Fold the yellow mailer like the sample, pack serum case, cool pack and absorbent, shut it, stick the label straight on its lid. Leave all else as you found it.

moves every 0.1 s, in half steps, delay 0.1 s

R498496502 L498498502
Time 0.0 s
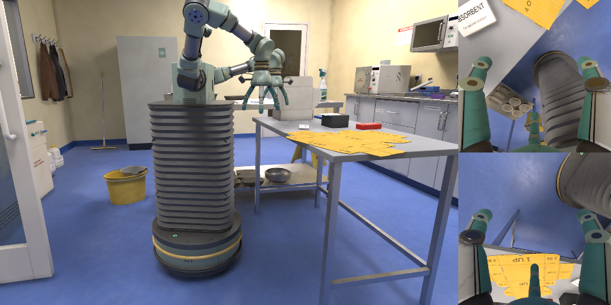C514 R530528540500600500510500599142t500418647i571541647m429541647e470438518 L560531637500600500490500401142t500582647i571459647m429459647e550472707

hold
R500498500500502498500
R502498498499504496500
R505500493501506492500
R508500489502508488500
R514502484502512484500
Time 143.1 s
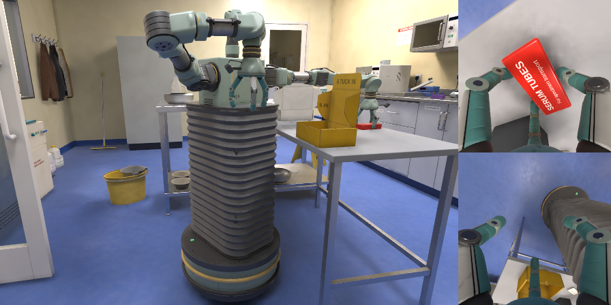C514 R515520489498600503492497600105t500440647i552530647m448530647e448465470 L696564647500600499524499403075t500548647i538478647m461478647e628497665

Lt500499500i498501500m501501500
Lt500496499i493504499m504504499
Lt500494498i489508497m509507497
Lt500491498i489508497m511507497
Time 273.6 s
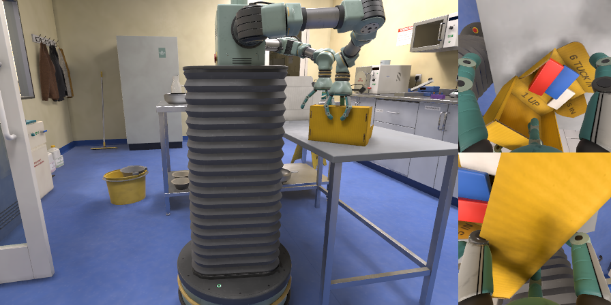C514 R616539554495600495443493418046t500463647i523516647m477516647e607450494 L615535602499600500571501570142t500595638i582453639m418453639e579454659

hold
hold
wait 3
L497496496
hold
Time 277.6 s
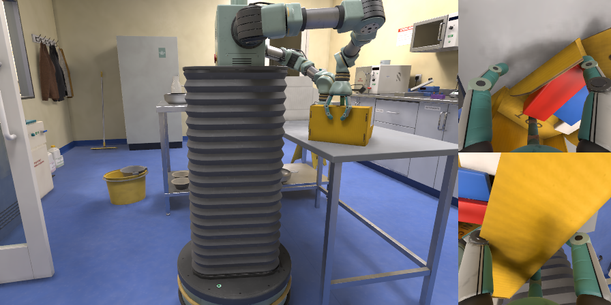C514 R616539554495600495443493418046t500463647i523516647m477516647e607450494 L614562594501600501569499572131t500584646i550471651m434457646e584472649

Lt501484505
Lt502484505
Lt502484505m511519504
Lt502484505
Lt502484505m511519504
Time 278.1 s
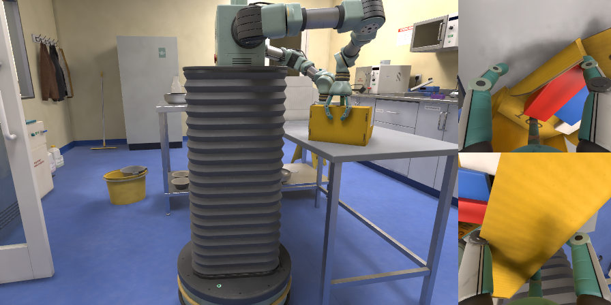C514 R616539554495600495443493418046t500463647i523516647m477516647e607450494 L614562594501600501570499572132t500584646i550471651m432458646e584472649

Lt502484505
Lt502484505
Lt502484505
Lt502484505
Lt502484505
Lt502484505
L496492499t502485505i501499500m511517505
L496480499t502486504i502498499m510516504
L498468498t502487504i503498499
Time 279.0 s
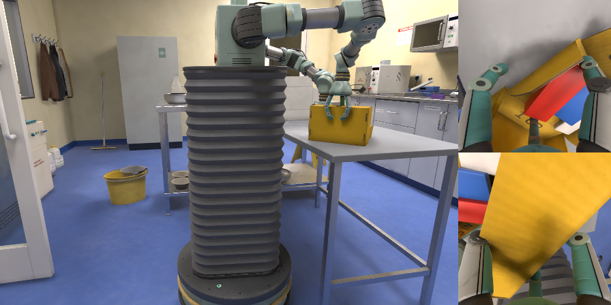C514 R616539554495600495443493418046t500463647i523516647m477516647e607450494 L614562594500600501570499572132t500584646i550471651m430458646e584472649

L500458500t502488504i503498499m510515504
L505448503t502489504i503499500
L509436507t502489504i502499500
L512426510t502489504
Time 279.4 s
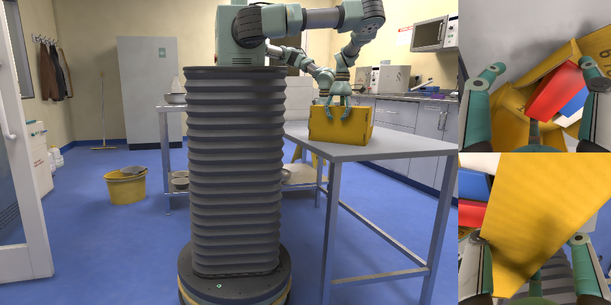C514 R616539554495600495443493418046t500463647i523516647m477516647e607450494 L614556594500600500569500572135t500583646i554469650m429458645e584469650

L514418514t502489504
L513412518t502489504i501499500
L511408521t502489504
L507420519t502489504
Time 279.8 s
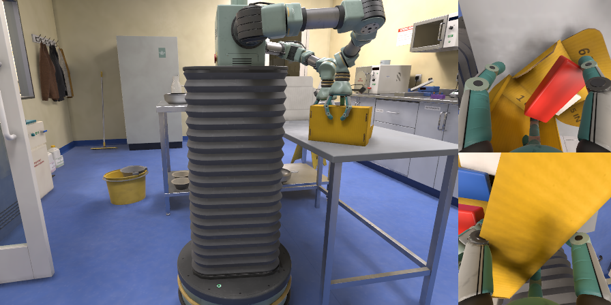C514 R616539554495600495443493418046t500463647i523516647m477516647e607450494 L617544596500600500569500572136t500584646i555468651m429458645e583462653

L504444512t502489504m510514505
Lt502489504
Lt502489503
Lt502490503m511514504
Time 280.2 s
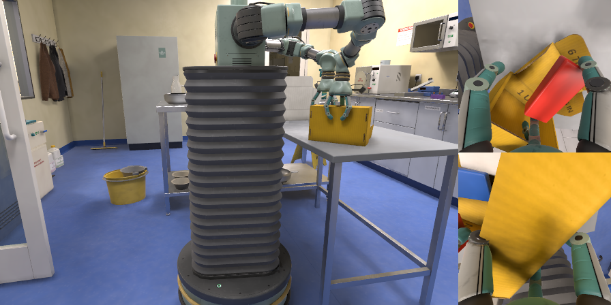C514 R616539554495600495443493418046t500463647i523516647m477516647e607450494 L617536598500600500570500572137t500583646i555468651m429458645e582455655

L498496498t502490503
Lt502490503
L493498509500508500500t502490504
L484502529500524500500t502490504
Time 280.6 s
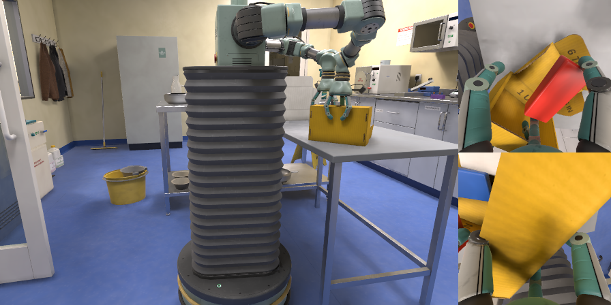C514 R616539554495600495443493418046t500463647i523516647m477516647e607450494 L617536598500600500569500572136t500584646i555468651m430459645e582455655

L476506546500540500500t502490504
L470508559500550498500t502489504
L469508563500554498500t502489504
L467508563500554500500t502489504
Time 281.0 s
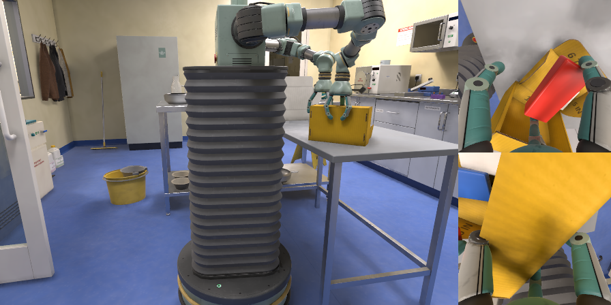C514 R616539554495600495443493418046t500463647i523516647m477516647e607450494 L614537605500600500582500557137t500584646i555468651m430459645e578455659

L467508563502554500500t502489504
L467506563502554500500t502490504
L467506563502556500500t502490504m511514505e459488538
L469506563500556500500t502490503e459488536
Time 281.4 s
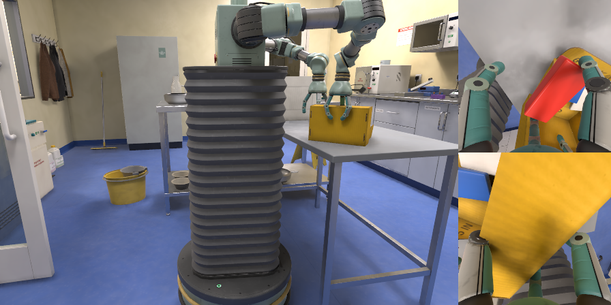C514 R616539554495600495443493418046t500463647i523516647m477516647e607450494 L610539615500600500595500531137t500584646i555468651m430459645e572454667

L467508563500556500500t502489503
R498498498 L469508563500554500500t502490503
L467508563500554500500t502490503
L469510563500554500500t502490504
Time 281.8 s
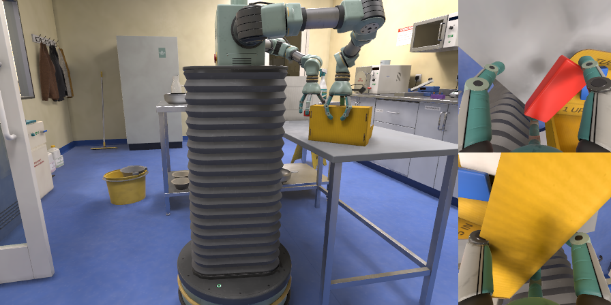C514 R616539554495600495443493418046t500463647i523516647m477516647e607450494 L605541625500600500600500503136t500584646i555468651m430459645e564452673

L469518561500554500500t502490504
L470530559500552500500t502490504
L475548548500542500500t502489503e471532520
L481566533500528500500t502489503e487544510
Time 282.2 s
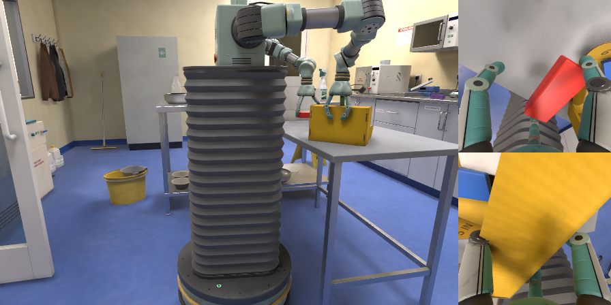C514 R616539554495600495442493419046t500463647i523516647m477516647e607450494 L601544635500600500597500474137t500584646i555468651m430459646e557452678

L488576516t502490503e502554498
L493580505t502490504e511552492
L496570501t502490504e518542487
L498558498500502498500t502490504e516536487
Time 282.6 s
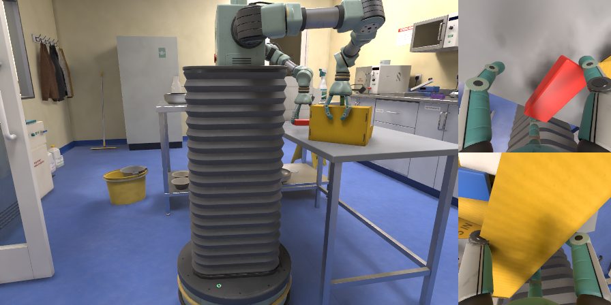C514 R616539554495600495442493419046t500464647i523516647m477516647e607450494 L599556638500600500594500466137t500584646i555468651m430459646e555459680

L498540498t502489504
L498520498t502489504
Lt502489503
Lt502490503
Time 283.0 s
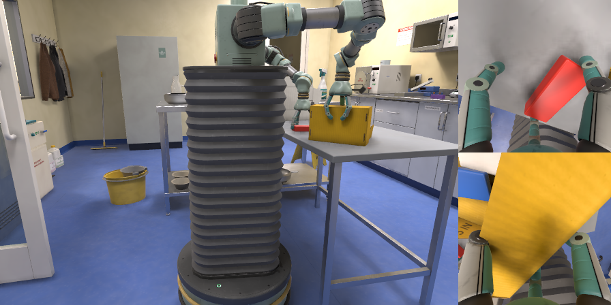C514 R616539554495600495442493418046t500464647i523516647m477516647e607450494 L599562638500600500594500465137t500584646i555468651m430459646e557463678

Lt502490503
Lt502490504
Lt502490504
Lt501495502m505507503
Lt500499500m499500500
Lt500501500i501499500m499499500
Lt500502499i503498500m498499500
Lt500503499i504498501m497499500
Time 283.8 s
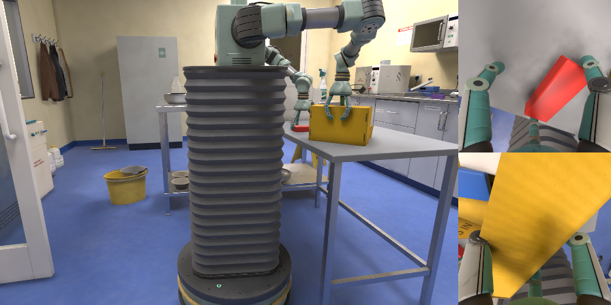C514 R616539554495600495442493419046t500464647i523516647m477516647e607450494 L599563638500600500594500465139t500586645i555468651m428457645e557464678

Lt500506496i512493497m494498497
Lt500507495i517491493m493497495
Lt500504497i516491492m495498496
Lt500500499i512493493m498499498
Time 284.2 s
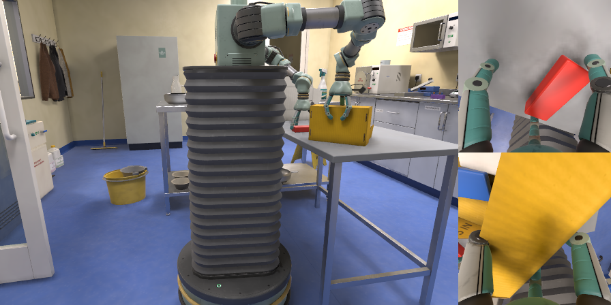C514 R616539554495600495442493419046t500464647i523516647m477516647e607450494 L599563638500600500594500465142t500591642i566462649m423455643e557463678

Lt500498501i507496496
hold
hold
hold
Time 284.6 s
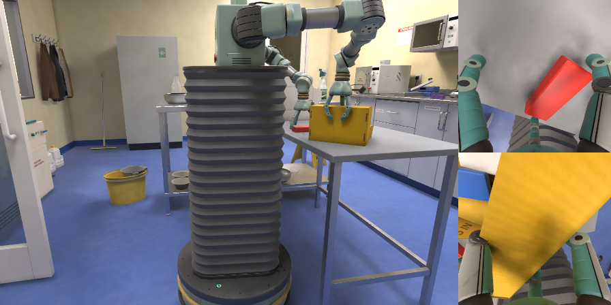C514 R616539554495600495442493419046t500464647i523516647m477516647e607450494 L599563638500600500594500465142t500591641i578455642m421454641e557463678

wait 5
L500486498
L500466498
L500440498
L497420496
L497404496
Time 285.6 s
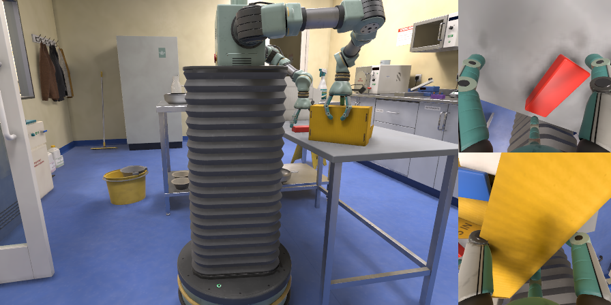C514 R616539554495600495442493419046t500464647i523516647m477516647e607450494 L599559638500600500594500465142t500591641i578455642m421454641e556462679

L497390496
L498400498
L498430498
hold
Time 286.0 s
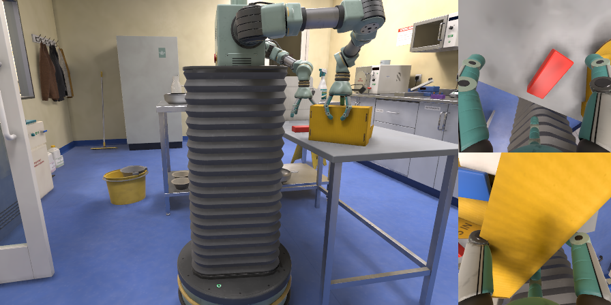C514 R616539554495600495442493419046t500464647i523516647m477516647e607450494 L599544638501600500594499465142t500591641i578455642m421454641e552454681

L498486498
hold
hold
L522498469500498498500t500494503i496502502m503502502
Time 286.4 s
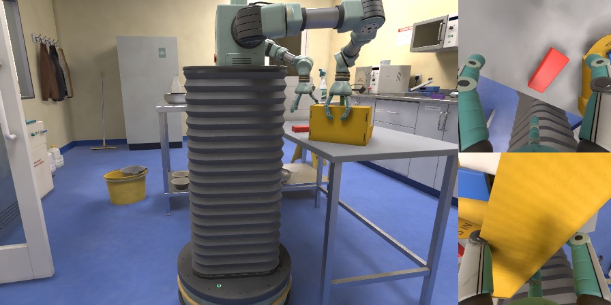C514 R616539554495600495442493419046t500464647i523516647m477516647e607450494 L599540638500600500594500465142t500591641i578455642m421454641e551452682

L546498439499496494500t500487506i490506505m510506506
L568498409499494490500t500488505e589502443
L578498398496494488500i492505503m509505504
L579498393496494486500t500496500i490506501m509505501
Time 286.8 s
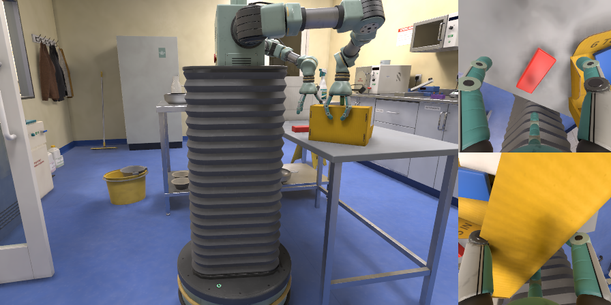C514 R616539554495600495442493419046t500464647i523516647m477516647e607450494 L606540630503600499594497467142t500579647i570460646m429459646e558453678

L580498395496492486500i489506500m511506500
L578498396496492486500t500496500i490506500m510506500
L578498398496492488500t500490500i490506500m510506500
L576496400496494488500t500490500i496502500m508505500
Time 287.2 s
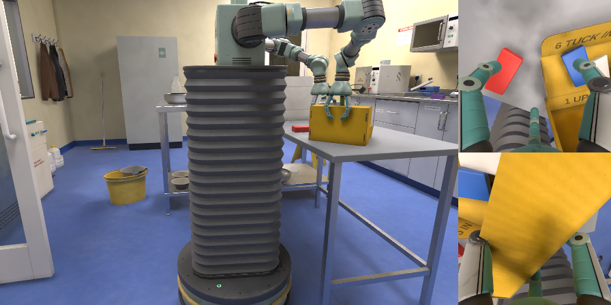C514 R616539554495600495442493418046t500464647i523516647m477516647e607450494 L619541614510600498595490471123t500575647i557467647m442466647e571454668

L575498402496494488500t500491500i496502500m504502500
L573496402496494486500t500492500i497502500m503502500
L569498407496494488500t500498500i496502500m503502500
L550496430t500492501i484509500m517510500
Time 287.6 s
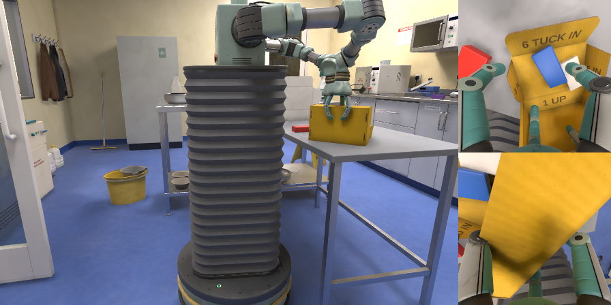C514 R616539554495600495442493418046t500464647i523516647m477516647e607450494 L631540600515599496595484474106t500562647i552470647m448470647e581456656

L528498459t500498500i499500500m501500500
Lt500495500i496502500m504502500
L501498496500500498500t500500499i507496499m492496499
Li505498500
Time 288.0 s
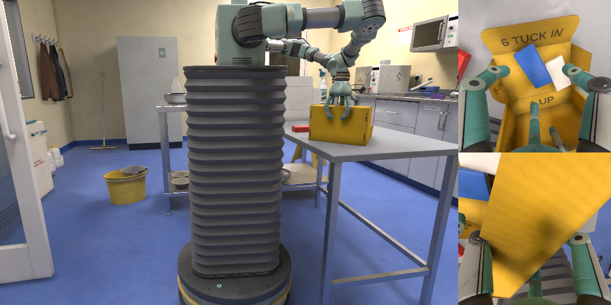C514 R616539554495600495443493418046t500464647i523516647m477516647e607450494 L636541593518598495595482476094t500558647i546473647m454473647e586458649

hold
L496502499i501499500m499499500
L491526495
L487554492t500499500
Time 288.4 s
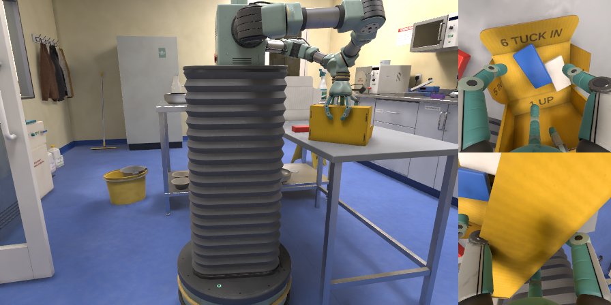C514 R616539554495600495442493418046t500464647i523516647m477516647e607450494 L636541593518598495595481476100t500559646i550471647m449471646e586458649

L484576490
L486580490e507552481
L491574491
L497564492
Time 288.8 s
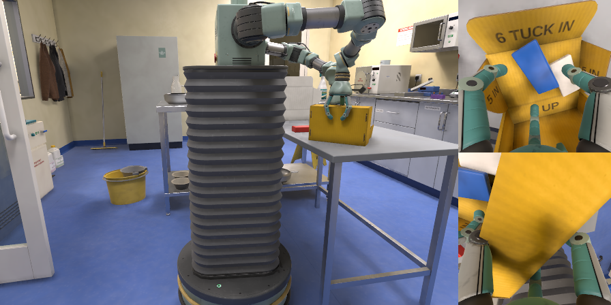C514 R616539554495600495442493418046t500464647i523516647m477516647e607450494 L634552591518598495595481476099t500558646i550471647m450471646e586464647

L499558494
L501552494
L499538496
hold
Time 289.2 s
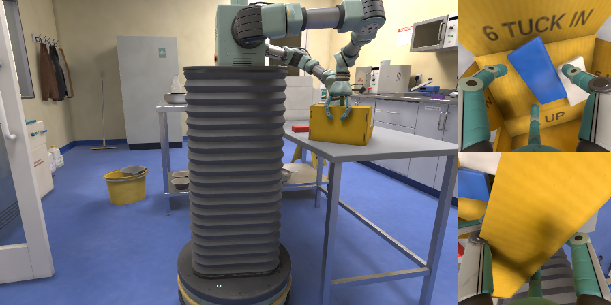C514 R616539554495600495442493418046t500464647i523516647m477516647e607450494 L634561591518598495595481476099t500558646i550471647m450471646e587470645

hold
hold
hold
L498498500t500492500i493504500m508505500
L498496500t500489500i490506500m511507500
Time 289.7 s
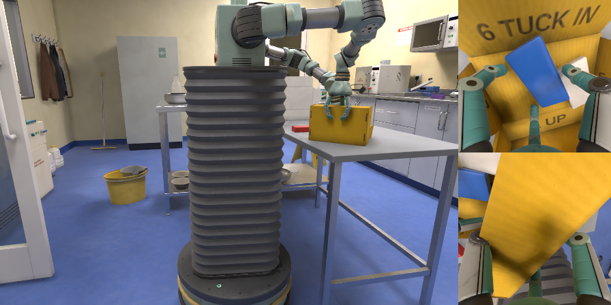C514 R616539554495600495442493418046t500463647i523516647m477516647e607450494 L635563591518598495595481476099t500557646i550471647m450471646e587472644

Lt500490500i490506500
Lt500503500i490506500m511506500
L498494498t500501500i499501500m501501500
Lt500496500i497502500m504503500
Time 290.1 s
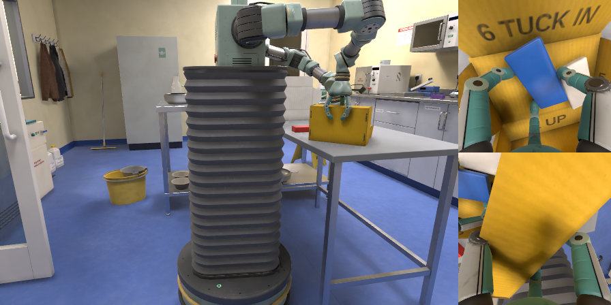C514 R616539554495600495442493418046t500464647i523516647m477516647e607450494 L635563591518598495595481476078t500551647i538478647m461477646e587472644

Lt500488499i492505498m508505498
Lt500488499i490506498m511507498
Lt500488499i490507498m511508498
Lt500487498i492507498
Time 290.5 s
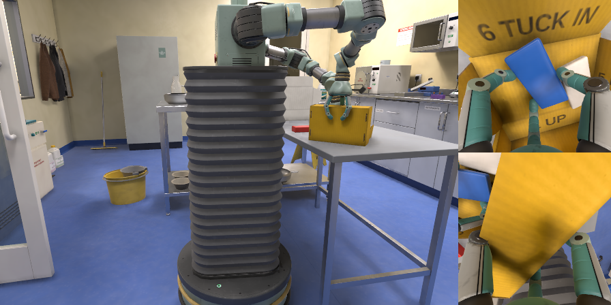C514 R616539554495600495442493418046t500464647i523516647m477516647e607450494 L635562591518598495595481476070t500548647i534478646m466478646e587472644

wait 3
L496480501
L494462501
L494444503
L494432503
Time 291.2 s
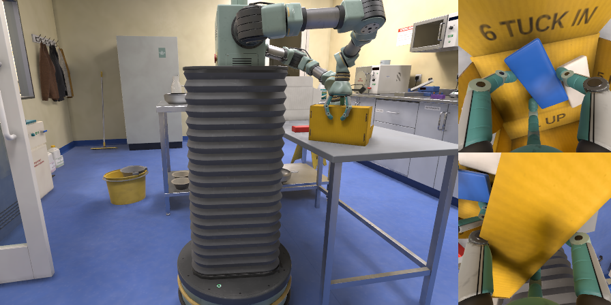C514 R616539554495600495442493418046t500464647i523516647m477516647e607450494 L634561591518598495595481476068t500547647i533478646m468478646e587471645

L492420501
L490408503
L488400504
L488402504
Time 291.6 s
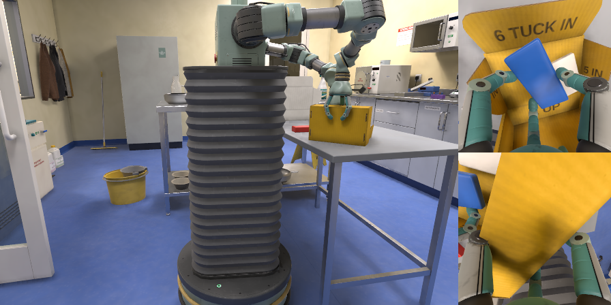C514 R616539554495600495442493418046t500464647i523516647m477516647e607450494 L634550591518598495595481476067t500547647i533478646m468478646e586464647

L490426501
hold
hold
L498492498
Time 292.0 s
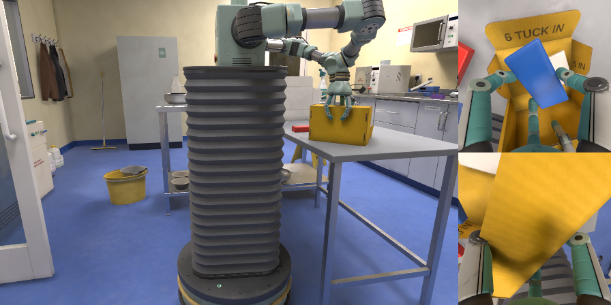C514 R616539554495600495442493418046t500464647i523516647m477516647e607450494 L633538592518598495595481476067t500547647i533478646m468478646e585456650

hold
hold
L482498529502514502500
L466502558505530503500
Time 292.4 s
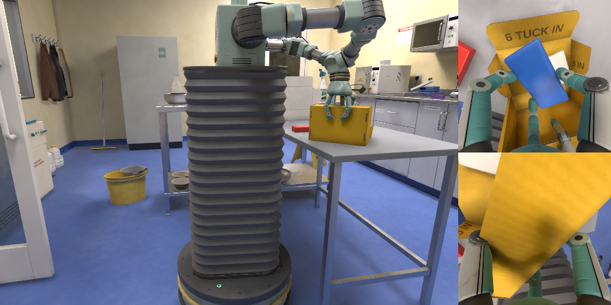C514 R616539554495600495442493418046t500464647i523516647m477516647e607450494 L633537592518598495595481476067t500547647i533478646m468478646e585456650

L450506586505542503500e451486568
L446506597505548505500
L442506601507550505500
L442508600507550507500
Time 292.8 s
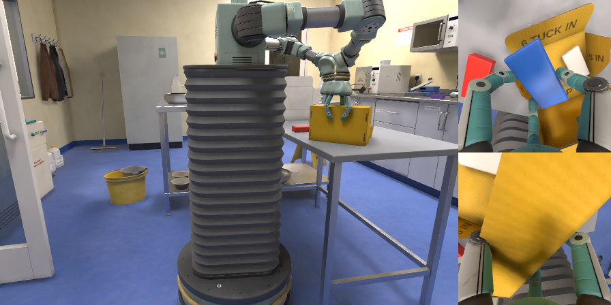C514 R616539554495600495442493419046t500464647i523516647m477516647e607450494 L626538604515599494588484456067t500547647i532478646m468478646e579454659

L442508600507550507500
L444506597507550507500
L444506597507550505500
L444506597507550505500
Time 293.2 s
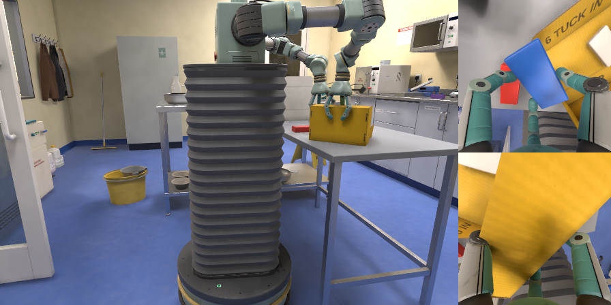C514 R616539554495600495442493419046t500464647i523516647m477516647e607450494 L618540620510599494574489434067t500547647i532478646m468478646e569452669

L442506600507550507500
L444506599507552507500
L444506599507552507500e430510545
L444506597507550505500e427512543
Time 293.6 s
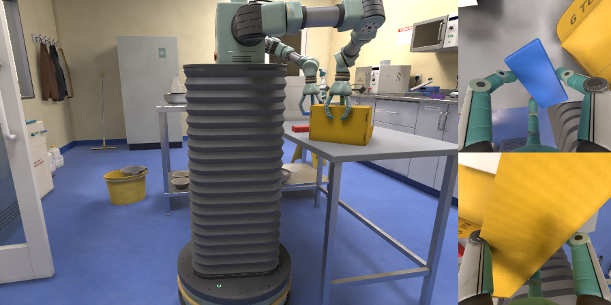C514 R616539554495600495442493419046t500464647i523516647m477516647e607450494 L609542635506600496554493416067t500547647i532478646m468478646e559451677

L442508598507550505500e425526541
L443510595507550505500e427518537
L450524586507544505500e445522526
L458544571505536505500e464528517
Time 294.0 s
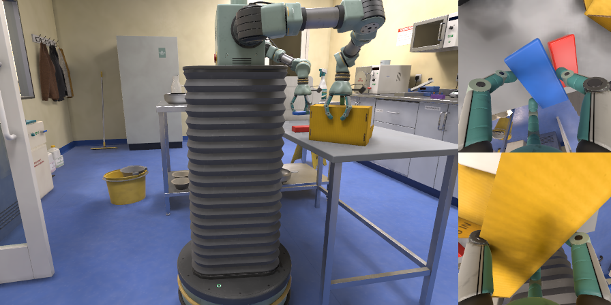C514 R616539554495600495442493419046t500464647i523516647m477516647e607450494 L601543651502600498531497405067t500547647i532478646m468478646e546453684

Re501506504 L472562545505524503500e485540506
L483572525502514502500
L491574509
L496570501
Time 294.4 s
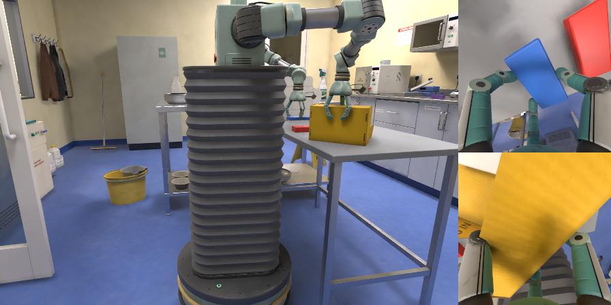C514 R616539554495600495442493419046t500464647i523516647m477516647e607451493 L597553658500600500518500402067t500547647i532478646m468478646e542458686

L498558498
L498544498
L498526498
L498512498
